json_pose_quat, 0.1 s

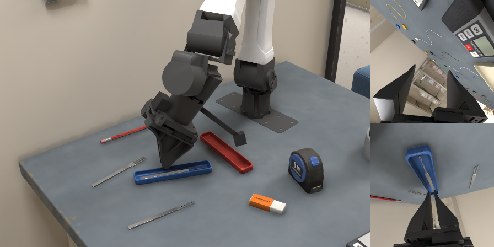R 364 -254 35, 54 -29 -79, 47 88 -1, 11. L 285 306 124, 81 -8 -58, -24 86 -44, 75. Camera 879 391 626, -56 -64 -53, -74 67 -2
{"right": {"position": [0.364, -0.254, 0.035], "rotation": [0.313, 0.227, 0.919, -0.082], "gripper": 0.011}, "left": {"position": [0.285, 0.306, 0.124], "rotation": [0.432, -0.212, 0.863, -0.151], "gripper": 0.075}}

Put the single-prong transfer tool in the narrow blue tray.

{"right": {"position": [0.357, -0.248, 0.061], "rotation": [0.311, 0.226, 0.919, -0.083], "gripper": 0.039}}
